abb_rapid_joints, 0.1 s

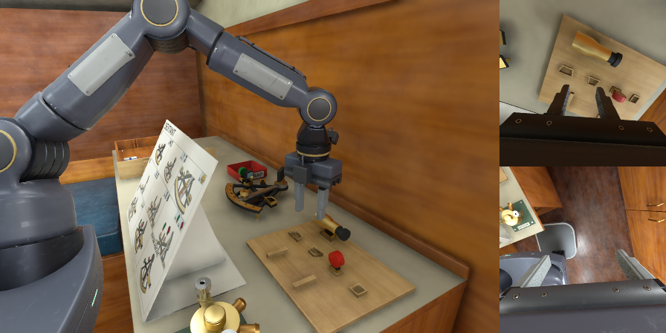R joints 12 -12 5 94 -19 95 -10, 300 -353 395, 0 0 -100, 0 -100 0, 110. L joints -7 51 -5 71 -19 60 48, 587 181 104, 0 0 -100, 56 -83 0, 44. Torso joints 583. Base. Camera 365 -324 406, 17 92 -34, 98 -19 -3
T_ROB_R: MoveAbsJ [12.1,-12.0,4.9,93.6,-19.0,95.3,-9.6], vmax, fine, tool0;
T_ROB_R: g_MoveTo 110.0;
T_ROB_L: MoveAbsJ [-6.8,51.3,-4.7,71.3,-19.1,60.3,47.6], vmax, fine, tool0;
T_ROB_L: g_MoveTo 43.6;
Set_torso [582.7];
Set_base [0.0,0.0,0.0];

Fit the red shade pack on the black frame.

T_ROB_L: MoveAbsJ [-9.9,56.2,-2.5,66.9,-20.6,61.5,42.9], vmax, fine, tool0;
Set_base [-0.1,0.2,0.0];
